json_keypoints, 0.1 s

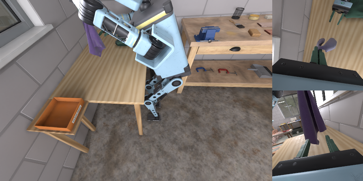R 549 -249 996, 20 98 -7, 98 -20 0, 53. L 568 -64 1234, 33 -26 -91, -94 0 -34, 2. Base. Camera 49 820 1481, 14 -62 -77, -99 -12 -8
{"right": {"points": [525.0, -366.0, 1004.8, 513.7, -241.4, 996.3, 584.8, -256.1, 996.5]}, "left": {"points": [528.7, -33.4, 1343.5, 557.9, -64.1, 1230.8, 578.5, -64.1, 1238.2]}, "base": [0.0, 0.0, 0.000]}

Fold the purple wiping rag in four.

{"left": {"points": [528.5, -33.4, 1343.6, 558.8, -64.0, 1231.2, 577.6, -64.1, 1238.1]}, "base": [-0.2, -0.2, 0.000]}
